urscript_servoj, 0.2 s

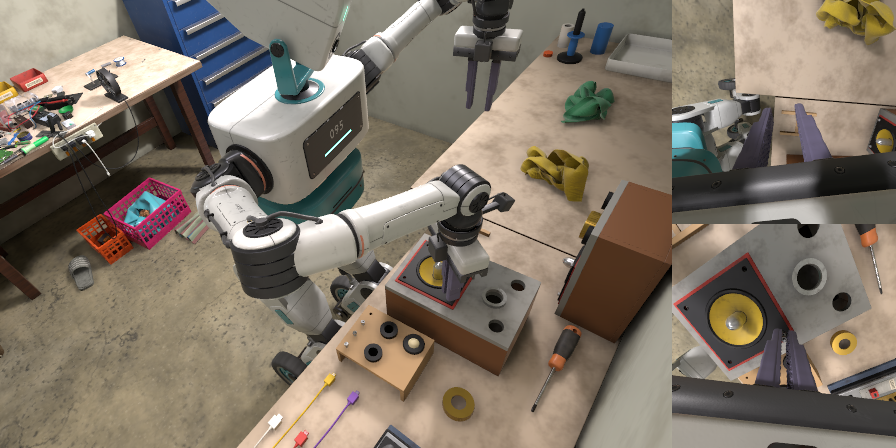R joints 113 29 -108 97 -71 81 -165, 459 -113 158, 0 0 -100, 75 -66 0, 8. L joints 138 67 -105 116 -60 108 -32, 335 310 297, 0 0 -100, 99 12 0, 31. Torso joints 268. Base. Camera 607 -577 853, -46 52 -72, 82 55 -12
servoj([1.9726, 0.4977, -1.8917, 1.6996, -1.2340, 1.4137, -2.8718]) # right
rq_move(240) # right
servoj([2.4035, 1.1702, -1.8256, 2.0255, -1.0466, 1.8926, -0.5498]) # left
rq_move(193) # left
set_torso([0.268])
set_base([0.000, 0.000, 0.0000])

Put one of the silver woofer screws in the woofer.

servoj([1.9691, 0.4948, -1.8930, 1.7003, -1.2369, 1.4102, -2.8679]) # right
rq_move(254) # right
set_base([0.000, 0.000, -0.0002])
